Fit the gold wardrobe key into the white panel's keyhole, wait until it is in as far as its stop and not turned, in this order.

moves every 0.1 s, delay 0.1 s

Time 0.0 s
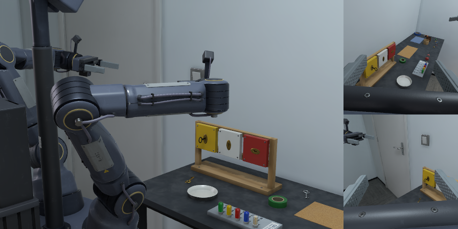C514 R512551552481507598598501519110e449546470 L443553652594513469469500405110e359538598

hold
R500503503500501500500
R500507508500503501500
R501515516499506503500
R502524526498509504500
R503531533497511504500
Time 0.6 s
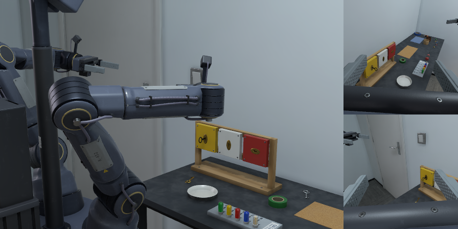C514 R512554556485507599599503514110e448546470 L443553652594513469469500405110e359538598

R503535537496512503500
R503538538494511502500
R503539537491510501500
R502539537489509500500
R502539537488508499490
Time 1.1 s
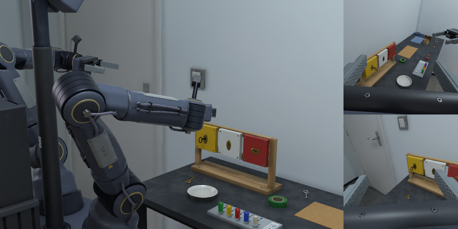C514 R513575577506518598599508493110e450543473 L443553652594513469469500405110e359538598

R502540537487507498500
R502540537486506497480
R501539537485505497500
R501539537485504498484
R501538537486504498500
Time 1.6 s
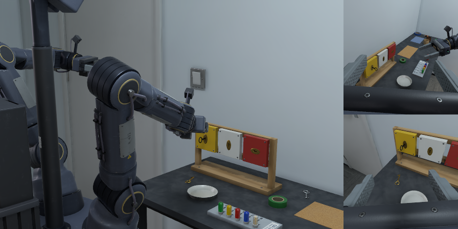C514 R514594595517539590598501481090e468537483 L443553652594513469469500405110e359538598

R500540538486504498491
R500539538486504500500
R500539537486505501490
R500538535487505503500e540508556
R500538536487506504491e537513558
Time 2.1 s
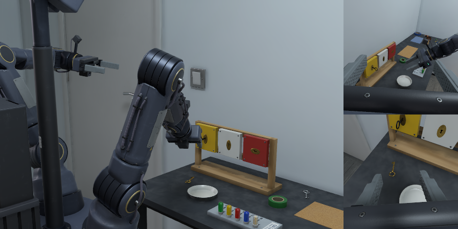C514 R515615615524561576597494474061e492535507 L443553653594513469469499405110e359538598

R501537535487507506500
R499535533487508507496
R498535531488509508500
R498533529489508508500
R499529521492506506500
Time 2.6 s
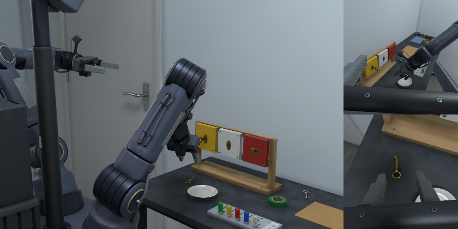C514 R515638635524581553592498461048e508544537 L443553653594513469469499405110e359538598

R500524513495504503500
R501517506498502501500
R501510503
R501505501
hold
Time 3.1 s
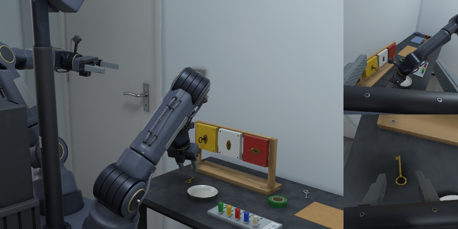C514 R515647641522586546590500457048e511552550 L443553653594513469469499405110e359538598

hold
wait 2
R500499498
R500498498
R500498498
hold
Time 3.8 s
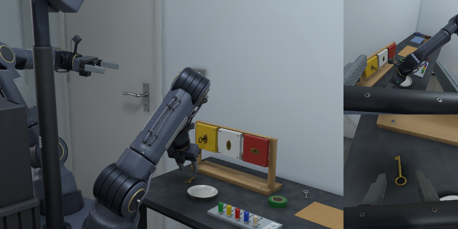C514 R515648641522586546590500457048e511552551 L443553653594513469469499405110e359538598

hold
R500500499500500500490
R500504499
R499510500
R499518500
R499523501501500501500
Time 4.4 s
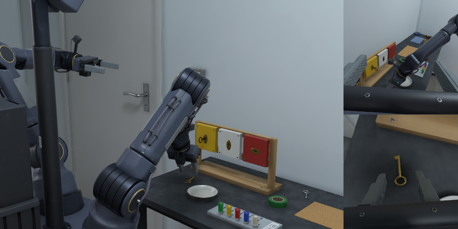C514 R515649641522586546590500457048e512553552 L443553653594513469469499405110e359538598

R499520501
R499513500
R499507499
R500503498
hold
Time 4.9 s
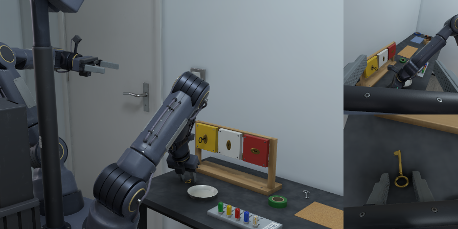C514 R514659642522586547590501457038e512556557 L443553653594513469469499405110e359538598

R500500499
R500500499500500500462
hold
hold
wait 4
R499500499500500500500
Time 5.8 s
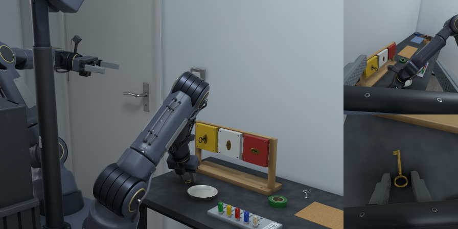C514 R515659641522586547590501457026e512556557 L443553653594513469469499405110e359538598

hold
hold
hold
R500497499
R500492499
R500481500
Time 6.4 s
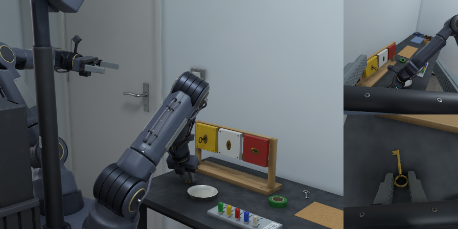C514 R514659641522586546590500457024e512556557 L443553653594513469469499405110e359538598

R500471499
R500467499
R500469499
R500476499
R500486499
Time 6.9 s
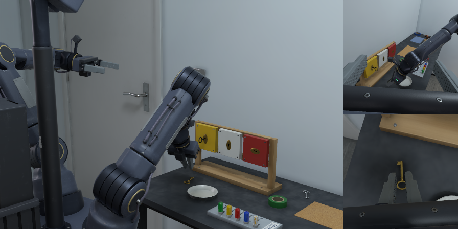C514 R514645642522586547590501457014e512552550 L443553653594513469469499405110e359538598

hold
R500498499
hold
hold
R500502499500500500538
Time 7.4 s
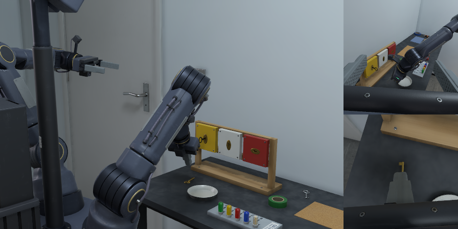C514 R515642642522586547590501457000e511551548 L443553653594513469469499405110e359538598

R500504499500501500500
R499509498500502500500
R499512498500503500500
R499515497500503500500
R499516497500503500500
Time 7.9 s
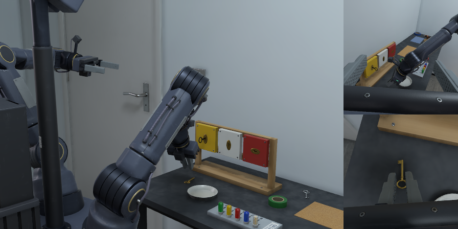C514 R514646641523586546589500454022e511551550 L443553653594513469469499405110e359538598

R498517497500504500500
R499517498501504499500
R499516498501503499500
R499515497500503500500
R499511498
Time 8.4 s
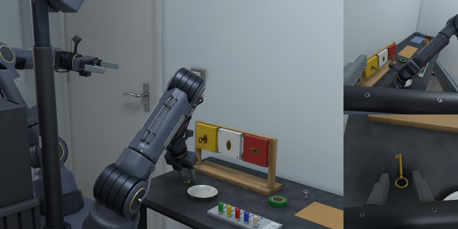C514 R514655641526586545586500449038e509553556 L443553653594513469469499405110e359538598

R499509499500501500500
R500505499
R500502499
hold
R500500498
hold
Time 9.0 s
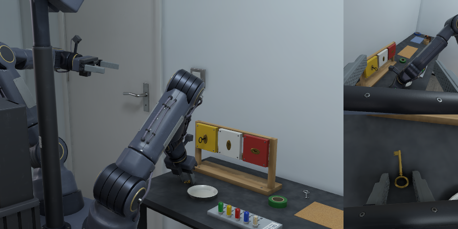C514 R514659640527586544585500447038e508555559 L443553653594513469469499405110e359538598

hold
R500500499500500500462
hold
hold
hold
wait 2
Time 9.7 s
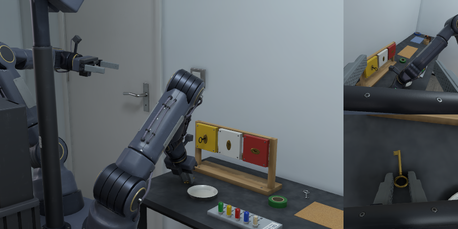C514 R514659640527586544585500447024e508555559 L443553653594513469469499405110e359538598

R500499499
R500496499
R500487499
R500475499
R500468499
R500467499
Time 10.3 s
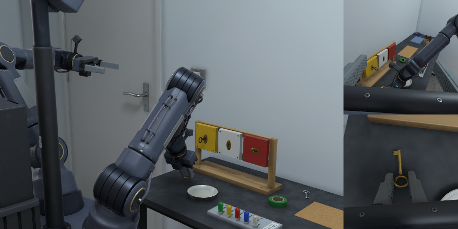C514 R514654640527586544585500447024e508553556 L443553653594513469469499405110e359538598

R500474499
R500482499
R500489499
hold
hold
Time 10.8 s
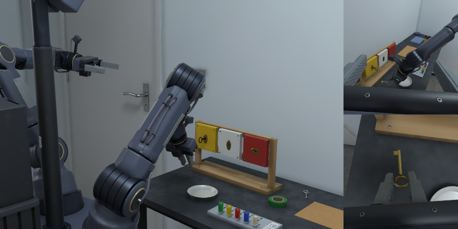C514 R514642640527586544585500447024e508549549 L443553653594513469469499405110e359538598

hold
R502498498499500498500
R504497497498500495500
R507495496497499490500
R511494494496498487500
R513493492495497484500
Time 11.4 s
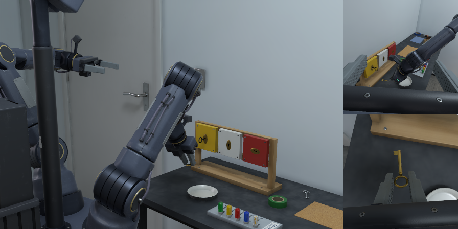C514 R516641639535584541585490448024e506548550 L443553653594513469469499405110e359538598

R514493491494497483500
R514492492493497482500
R515492492493497482500
R514492492494497482500
R514492492494497482500
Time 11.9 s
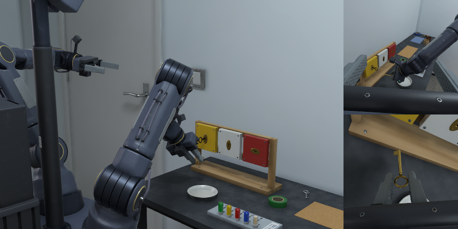C514 R523638636556575535581461456024e500546553 L443553653594513469469499405110e359538598

R513491492494498483500
R514491492494497482500
R514491492494497482500
R513491492494497482500
R513491492494497483500
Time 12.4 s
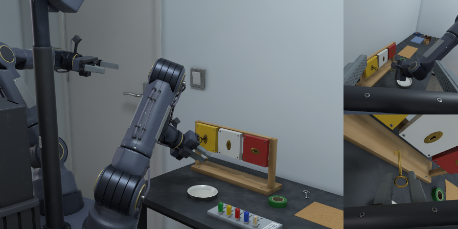C514 R531633632576557531565432466024e495546557 L443553653594513469469499405110e359538598

R513490493494497483500
R513490493494497482500
R512491493494497482500
R512491493494498483500
R512490492494497482500
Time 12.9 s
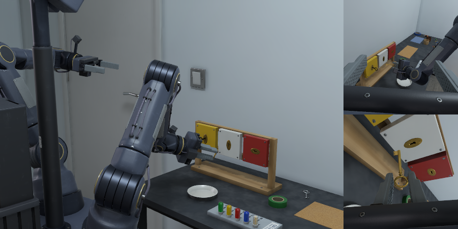C514 R538628629590531531538410479024e491547562 L443553653594513469469499405110e359538598

R512490493494497482500
R512491494495498484500
R510493497496498488500
R508495500497498492500
R506497501
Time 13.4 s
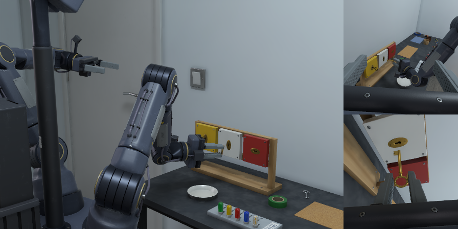C514 R544624627594509533513401490024e489551568 L443553653594513469469499405110e359538598

R504499501500500499500
R502499500
hold
R500499499
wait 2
R500500499500502500500
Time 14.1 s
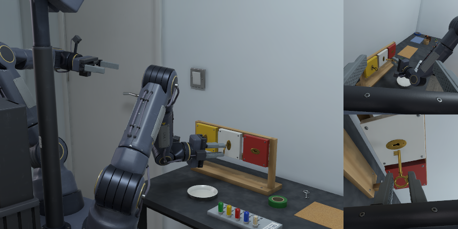C514 R546623628594507534511401490024e490551569 L443553653594513469469499405110e359538598

R499499500500504500500
R498499501500506501500
R497499501499509501500
R497499502499511501500
R497499503499512501500
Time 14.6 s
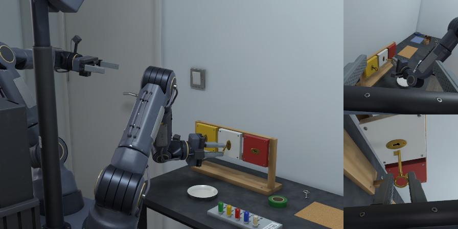C514 R545623628597508525511401490024e488553571 L443553653594513469469499405110e359538598

R497499503499513501500
R497498502499513501500
R496498502499513501500
R496499502499512501500
R496499503499512501500
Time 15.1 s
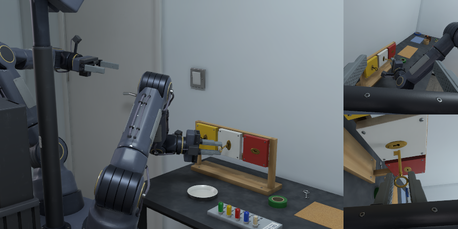C514 R544623630599510504511401490024e486558577 L443553653594513469469499405110e359538598

R497499503499512502500
R497499503499511501500
R498499502499509501500
R500499502499506500500
R502499502
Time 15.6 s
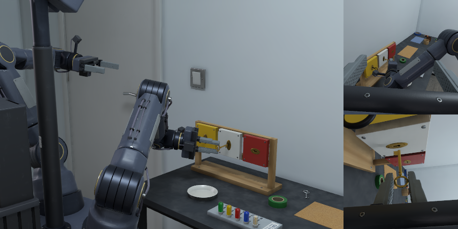C514 R542623632598512482511401490024e484565584 L443553653594513469469499405110e359538598

R503499501500500500500
R502499500
hold
hold
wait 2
R500499500
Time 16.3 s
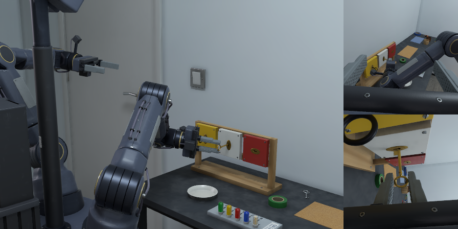C514 R543623633597513479511401490024e484566585 L443553653594513469469499405110e359538598

R501499501
R502500501
R502500500
R502499500
R503499501
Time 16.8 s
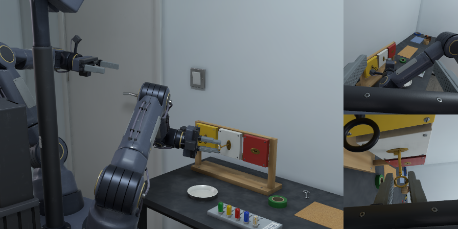C514 R543623634597512479511401490024e484567585 L443553653594513469469499405110e359538598

R503499501
R503499502
R503499502
R504499502
R504499503
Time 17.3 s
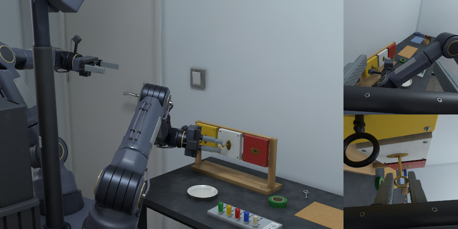C514 R545623636597513479511401490024e485568586 L443553653594513469469499405110e359538598

R504499503
R504499503
R504500502
R503500501
R502499501
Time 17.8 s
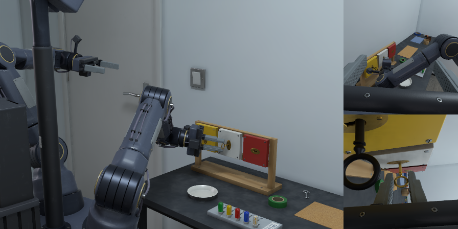C514 R547623638597512479511401490024e486570587 L443553653594513469469499405110e359538598

R502499501
hold
R501499500
R501499501
hold
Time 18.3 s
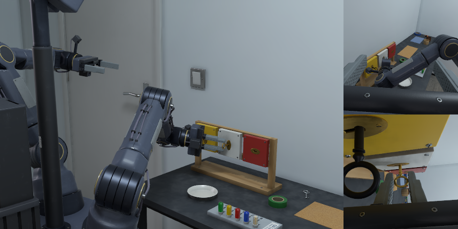C514 R548623639597513478511401490024e486571587 L443553653594513469469499405110e359538598

R500499499500500500500
hold
hold
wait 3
R500500499500499499500
R500500499499499498519
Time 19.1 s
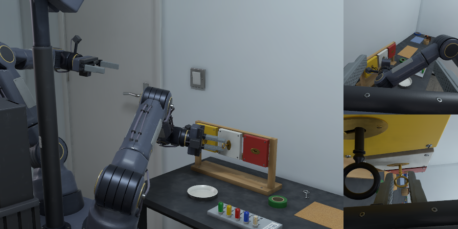C514 R548623639597513478511401491024e486571587 L443553653594513469469499405110e359538598

hold
hold
hold
hold
hold
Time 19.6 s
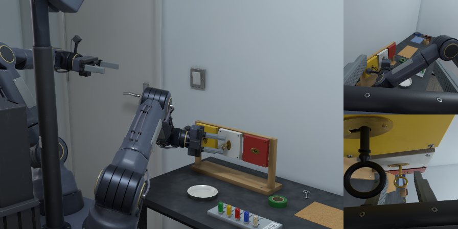C514 R548623639597511479509401492043e486571587 L443553653594513469469499405110e359538598

hold
R498499498
R494498498500500500506
R486498497
R477498495500500500522
R468497494
R463496493500501500514
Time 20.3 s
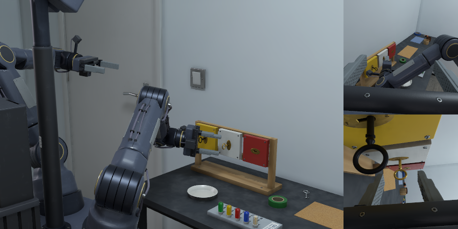C514 R542623638597511479509401492062e483570587 L443553653594513469469499405110e359538598

R463496493
R467497494500500500504
R478498496
R486498497
R494499497
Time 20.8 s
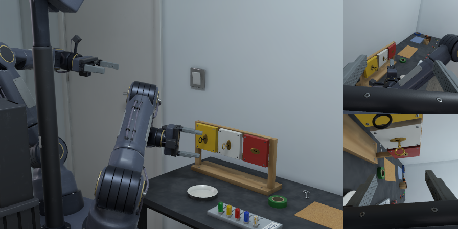C514 R525621635597511479509401492080e476566587 L443553653594513469469499405110e359538598

R498499498
hold
hold
hold
hold
